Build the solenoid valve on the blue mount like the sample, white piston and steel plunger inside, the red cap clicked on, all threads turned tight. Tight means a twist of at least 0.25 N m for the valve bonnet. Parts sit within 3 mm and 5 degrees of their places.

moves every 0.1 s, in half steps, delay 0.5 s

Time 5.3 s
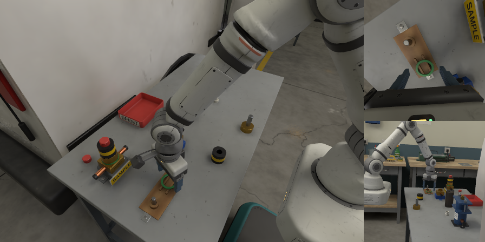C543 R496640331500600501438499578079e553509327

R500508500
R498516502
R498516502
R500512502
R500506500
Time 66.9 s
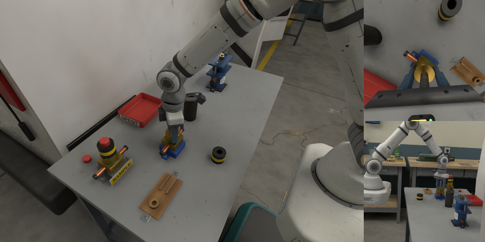C543 R498629368500600500518500402050e560506345

hold
hold
hold
R500482500
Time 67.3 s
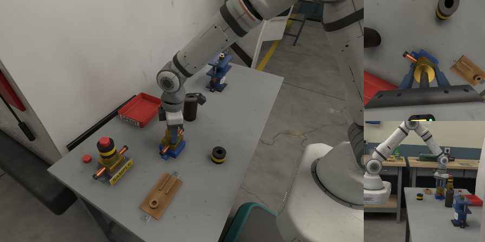C543 R498629368500600500517499401064e560506345

R500462500500498500500
R500438500500492502500
R504430500500486500511
R534446493500484500500
R567478485500484500500
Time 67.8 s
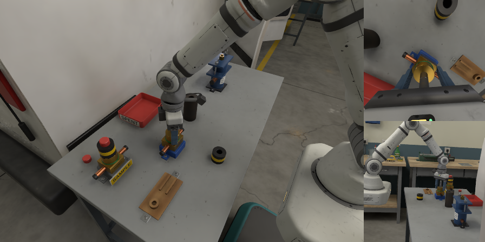C543 R498629368501600499516499401064e560506345

R591510478500484500500
R595530478500484500500
R595540476500484500500
R595540478500484500500
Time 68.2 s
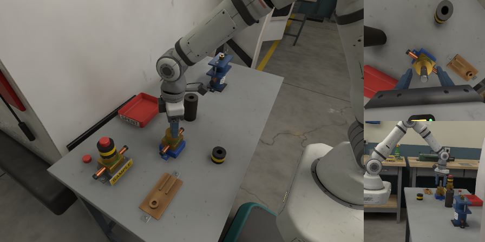C543 R498617368500600499523499403064e568500342

R591538478500484498500
R583538480500484498500
R565534483500484500500
R548530488500484500500
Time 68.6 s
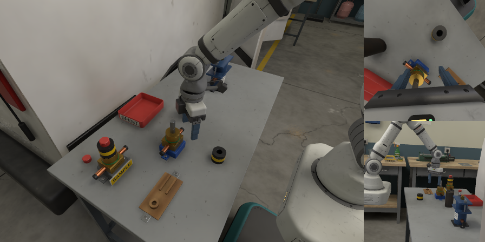C543 R516619363500600499534500406075e577494339

R528524493500484500500
R514518497500486498500
R504512500500490500500
R502506500500494500500
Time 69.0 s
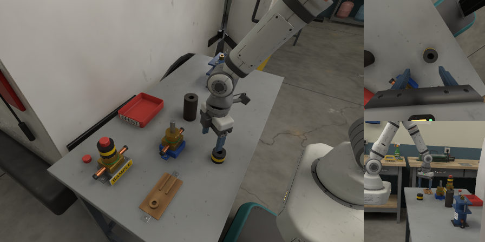C543 R534628359500600500544500410075e581492339

hold
R500500500
hold
hold
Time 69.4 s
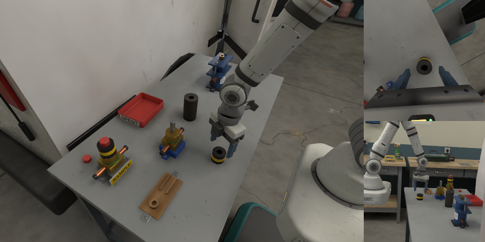C543 R539632357500600500554500416075e580493340

R498514498
R496526498500500500489
R496536498
R498534500
R500526500
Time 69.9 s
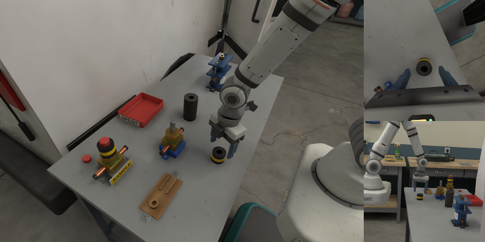C543 R539633357500600500555500416075e580493340

R500516500
R500508500
hold
hold
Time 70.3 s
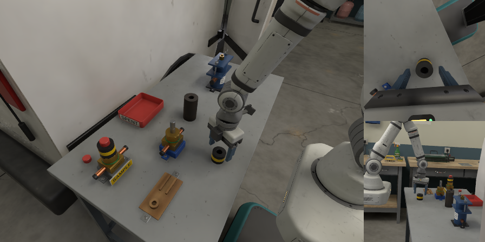C543 R539639357500600500555500416064e574496342

R500498500500500500478
hold
hold
hold
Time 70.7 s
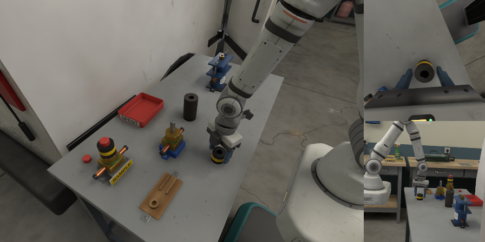C543 R539642357500600500555500416064e571498343

hold
hold
hold
R500500500500500500490
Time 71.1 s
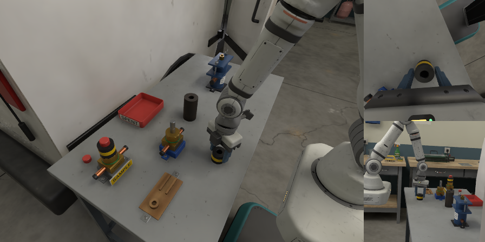C543 R538641357500600500555500416048e572498343

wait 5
R498484500500494500500
R492464500500488500500
R476438505500482500500
R456422512500478500500
R439416517500474500500
R431416517498474500500
R427418519498474500500
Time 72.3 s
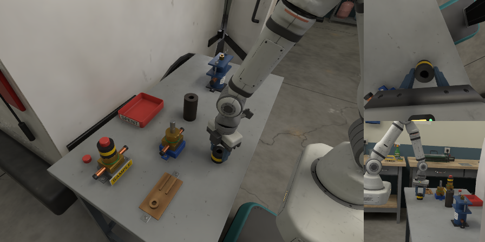C543 R538638357500600500558500419048e574496342

R425418519500476500500
R425420519500476500500
R425422519500474502500
R423430519500474502500
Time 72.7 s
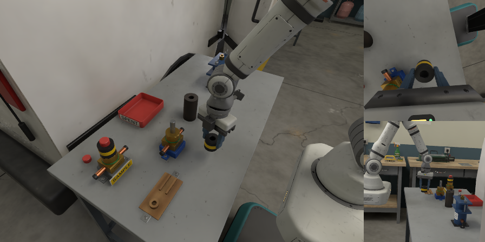C543 R527622360501600500571499430048e581492338

R423444519500476500500
R435478517500476500500
R454510512500476500500
R476522507500474502500
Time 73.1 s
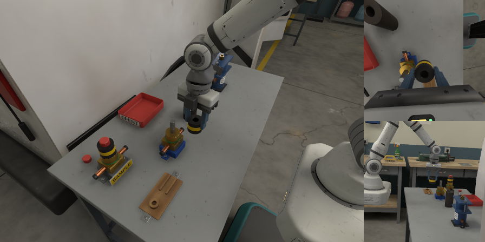C543 R512605364501600499583499444048e581492337

R490520502500476502500
R500514500500484500500
R502508500500490500500
hold
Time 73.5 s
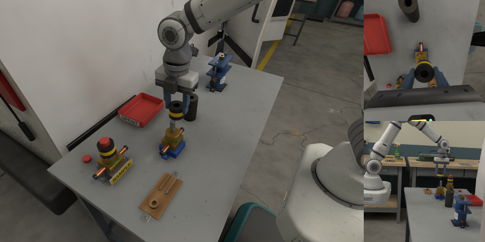C543 R499600368501600500591499459048e574496340

hold
hold
hold
R500508500
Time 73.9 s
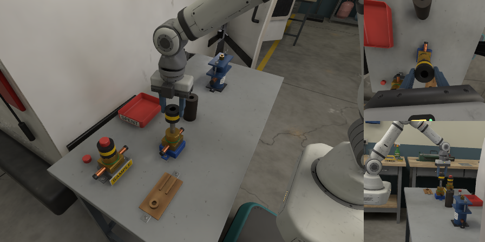C543 R498603368501600500596499471048e571497340

R500518500
R500524502
R500526502
R502532500
R500540500
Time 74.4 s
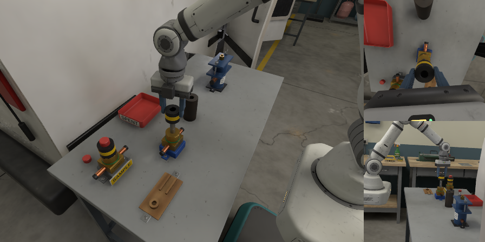C543 R498604368500600500596500472048e571497340

R500542500
R500540500
R502530500
R502520500
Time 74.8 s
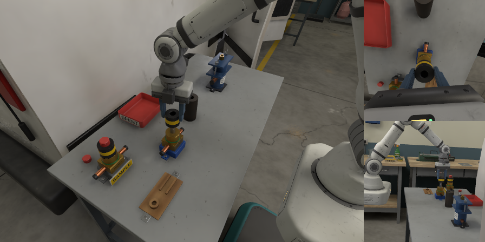C543 R498610368500600500596499472048e569499341

hold
R500506500
hold
hold
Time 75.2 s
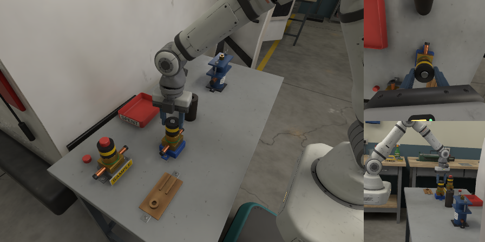C543 R498618368501600500596499472048e565502343

R500506500500500500514
hold
hold
hold
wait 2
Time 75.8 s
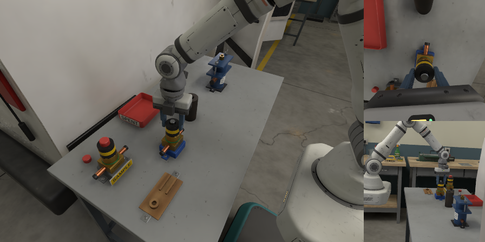C543 R498619368500600500596500472054e565502343

hold
R500480500500498500500
R498460500502494498493
R484436503504484500500
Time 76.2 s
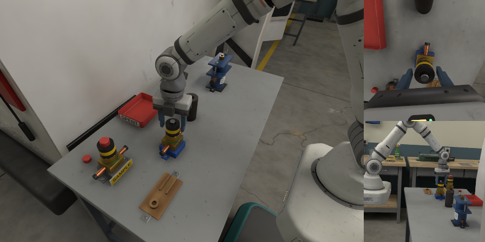C543 R497619368500600500596500472062e564502343

R464432504504476500500
R430456503506470500500
R404496500506468498500
R388528497508468498500
R390542495508470500500
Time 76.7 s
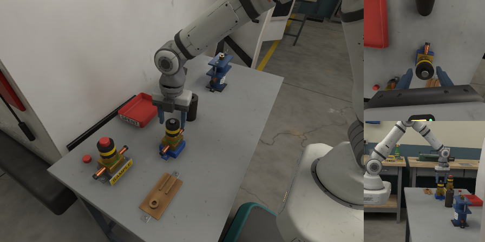C543 R497612369501600501597500476057e567500342

R393548489506470502500
R395552483506468502500
R395554479506468504500
R397552473506468504500
